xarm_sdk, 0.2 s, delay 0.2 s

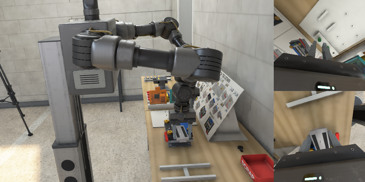R 408 -89 84, 0 0 -100, -100 -1 0, 56. L 515 266 73, 0 0 -100, -58 82 0, 20. Base. Camera 232 -1069 637, -1 95 -32, 100 -1 -6
right.set_servo_cartesian([407.8, -89.3, 84.4, -179.9, -0.2, -89.6])
right.set_gripper_position(429)
left.set_servo_cartesian([515.5, 265.6, 72.6, -180.0, -0.3, -144.7])
left.set_gripper_position(156)
base.move(0.0, 0.0, 0.0)

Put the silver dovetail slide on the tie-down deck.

right.set_servo_cartesian([408.0, -79.1, 85.3, -179.9, 0.0, -89.6])
right.set_gripper_position(353)
left.set_servo_cartesian([515.3, 265.5, 72.7, -180.0, -0.3, -144.7])
base.move(-0.1, 0.0, 0.0)
